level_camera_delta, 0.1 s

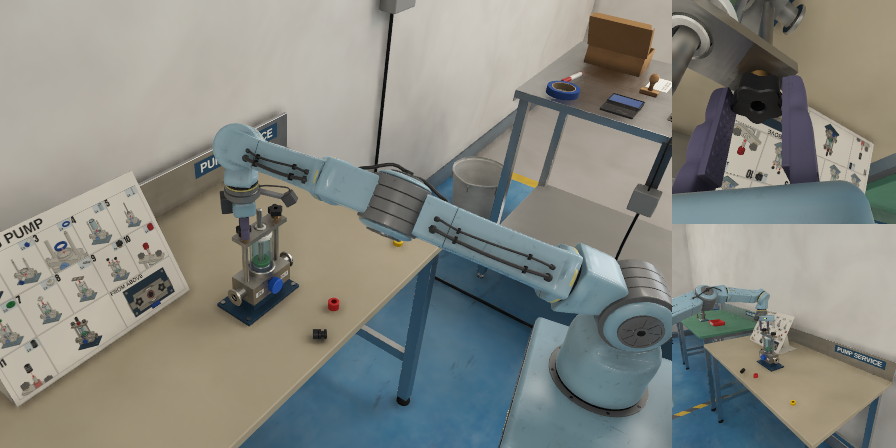R -146 741 966, 1 100 -1, 23 -1 -97, 31. Base. Camera 1752, 3 59 80, 100 -5 0

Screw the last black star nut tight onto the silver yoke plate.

R499500500500500500510 B500500500
